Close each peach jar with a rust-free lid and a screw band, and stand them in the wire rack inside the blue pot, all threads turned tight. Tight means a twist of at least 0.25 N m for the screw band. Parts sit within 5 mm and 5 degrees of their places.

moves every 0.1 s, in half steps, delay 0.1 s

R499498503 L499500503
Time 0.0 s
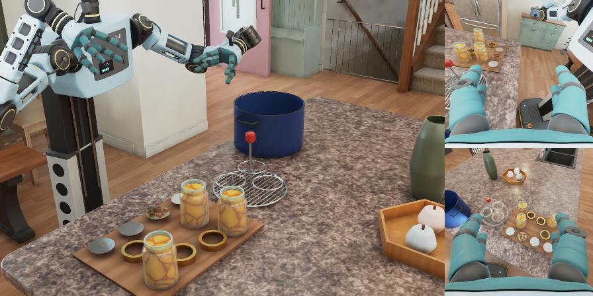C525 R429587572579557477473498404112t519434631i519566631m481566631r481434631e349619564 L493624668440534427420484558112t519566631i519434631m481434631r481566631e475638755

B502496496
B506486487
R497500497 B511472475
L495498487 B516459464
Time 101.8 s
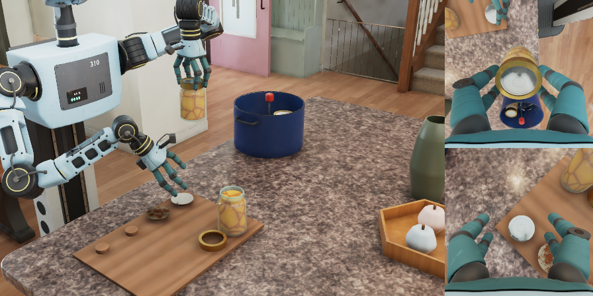C525 R469679577560580508505506400092t518446631i519554631m481554631r481446631e368664550 L480619625499600499432500573058t519537631i519462631m481463631r481536631e487591696

R514502503491518505500 L591496613502464499500i502538489m502537489r502463489
L591496613502464499500i502538489m502537489r502463489e468528577
L591496613502466499500i502538489m502537489r502463489e463514570
L592496615502466499500i502538489m502537489r502463489e459502565
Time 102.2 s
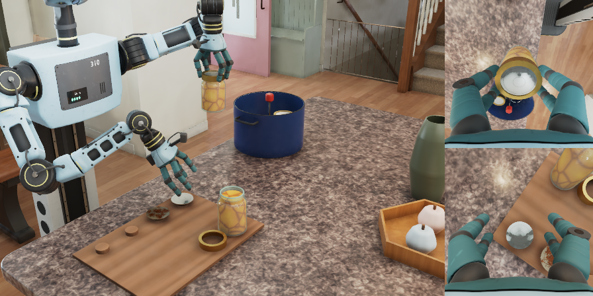C525 R474680577556583494490500400092t518446631i519554631m481554631r481446631e376663554 L498619646499600499417500556058t519537631i519462631m481463631r481536631e481598714

L592496615502466499500i502538489m502537489r502463489e463498553
L594496616502466499500i502538489m502537489r502463489e467498543
L593496614504466499500i502538489m502537489r502463489e472494532
L593496614504464499500t499477495i502538489m502537489r502463489e480492521
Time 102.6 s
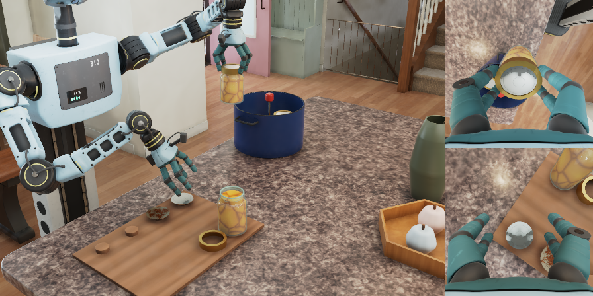C525 R473680577556583494490500400092t518446631i519554631m481554631r481446631e376663554 L514619664498600499408499540058t519537631i519462631m481463631r481536631e475598722

L592494615504464499500i502538489m502537489r502463489e487490511
L592494615503464497500i502538489m502537489r502463489e493494505
L592494615503466497500i502538489m502537489r502464489e505490492
L592494615503466497500i502538489m502537489r502464489e511486483
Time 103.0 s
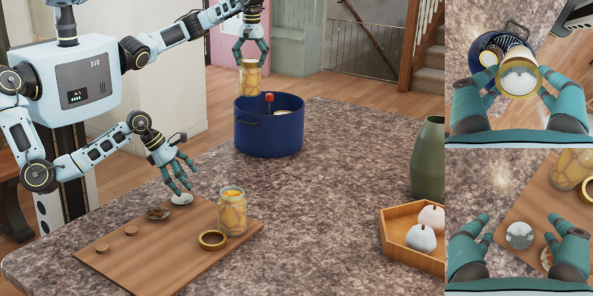C525 R474680577556583494490500400092t518446631i519554631m481554631r481446631e376663554 L529619683498600499402499521058t519537631i519462631m481463631r481536631e474597723

L591496613504466499500i502538489m502537489r502464489e518480469
L575506595504470499500i502538489m502537489r502463489
L551524566504480499500i502538489m502537489r502463489
L525530537i502538489m502537489r502464489
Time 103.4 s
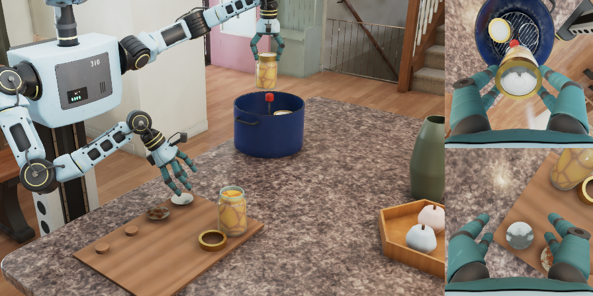C525 R474680577556583494490500400092t518446631i519554631m481554631r481446631e376663554 L544621700498600499400498503058t519537631i519462631m481463631r481536631e477595719

L509520518503496497500i502538489m502537489r502464489
Li502538489m502537489r502463489
Li502537489m502537489r502463489
Li502538489m502537489r502463489
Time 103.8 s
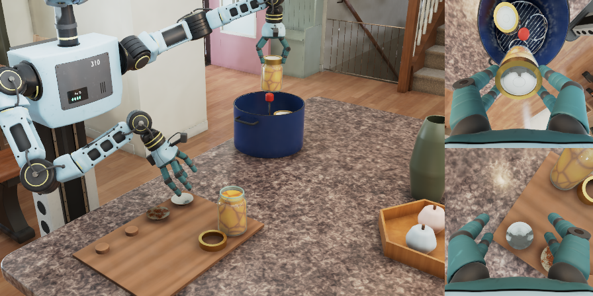C525 R474680577556583494490500400092t518446631i519554631m481554631r481446631e376663554 L547625703499600500400499500058t519537631i519462631m481463631r481536631e477596720

Li502538489m502537489r502464489
Li502538489m502537488r502464488
L493494498i502538489m502537489r502463489
Li502537489m502537489r502463489
Li502538489m502537489r502463489
Li502538489m502537488r502463488
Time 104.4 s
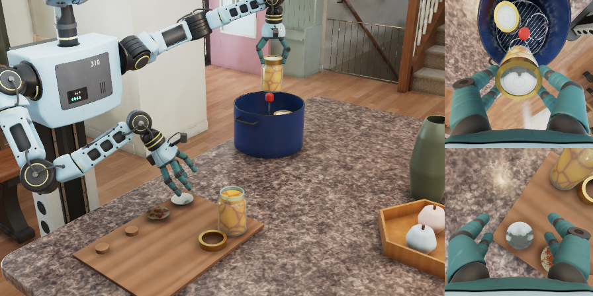C525 R474680577556583494490500400092t518446631i519554631m481554631r481446631e376663554 L547625703499600501400499500058t519537631i519462631m481463631r481536631e477596720

Li502538489m502537488r502464488
Li502538489m502537488r502464488
Li502538489m502537489r502463489
R495498498 L493492498i502538489m502537489r502464489
R492498497 L490490497i502538489m502537489r502464489
Li503538489m502537488r502464488
Li503538489m503537488r503463488
Li503538489m503537488r503463488
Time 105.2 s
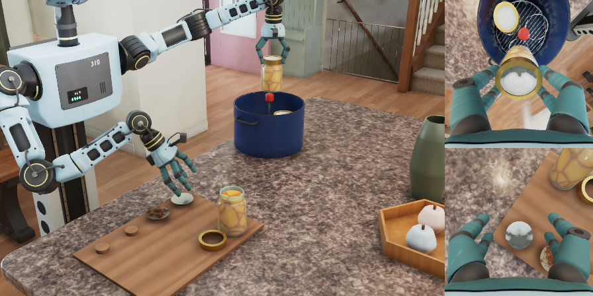C525 R473680577556583494490500400092t518446631i519554631m481554631r481446631e376663554 L546625703499600501400499500058t519537631i519462631m481463631r481536631e476597720

Li503538489m503537489r503464489
Li503538489m503537489r503464488
Rt500502500i500499500m500499500r500502500 Li503538489m503537488r503464488
R497506499t500506500i500495500m500495500r500506500 L493508498i503538489m503537488r503463488
R497520499 L493530498i503538489m503537488r503464488
R497532499t500506500i500495500m500495500r500506500 L493564498i503538489m503537489r503464488
R496540500t500506500i500495500m500495500r500506500 L493596498i503538489m503537489r503464488
